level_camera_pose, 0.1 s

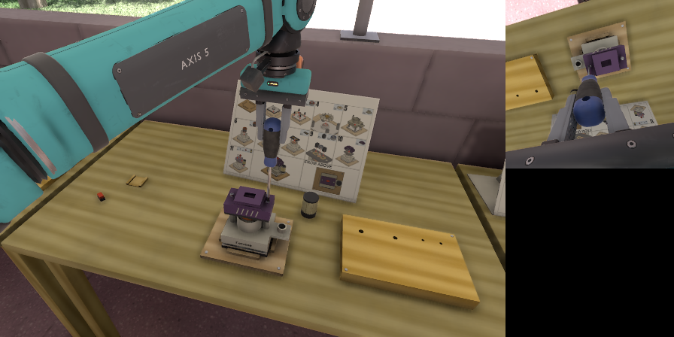R 40 280 479, 0 100 0, -96 0 27, 31. Camera 1434, 1 60 80, 100 -1 0
R510570370500600500404500527031

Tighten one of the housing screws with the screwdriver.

R510570369500600500441500581022
